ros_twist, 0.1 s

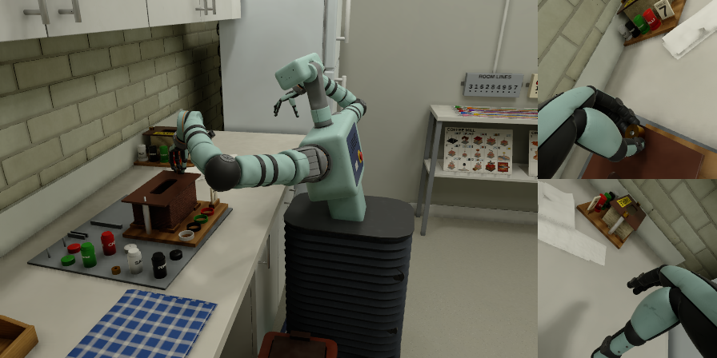R 326 -392 193, 0 0 -100, 100 0 0, 81, tips 13 -10 103, 18 89 104, 3 90 105. L 525 236 141, 0 0 -100, -90 44 0, 13, tips 13 -26 104, 20 -51 105, 5 -52 105. Base. Camera -150 1392 640, 28 -88 -38, -95 -30 -1

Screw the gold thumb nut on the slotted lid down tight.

right_twist: {linear: {x: 0.000, y: 0.000, z: 0.000}, angular: {x: 0.00, y: 0.00, z: 0.00}}
right_gripper: {position: 0.081}
right_thumb: {thumb_x: 0.000, thumb_y: 0.000, thumb_z: 0.000}
right_index: {index_x: 0.000, index_y: 0.000, index_z: 0.000}
right_middle: {middle_x: 0.000, middle_y: 0.000, middle_z: 0.000}
left_twist: {linear: {x: 0.000, y: 0.000, z: 0.000}, angular: {x: 0.00, y: 0.00, z: 0.00}}
left_gripper: {position: 0.000}
left_thumb: {thumb_x: -0.010, thumb_y: -0.004, thumb_z: 0.006}
left_index: {index_x: 0.000, index_y: 0.000, index_z: 0.000}
left_middle: {middle_x: 0.000, middle_y: 0.000, middle_z: 0.000}
cmd_vel: {linear: {x: 0.000, y: 0.000}, angular: {z: 0.00}}
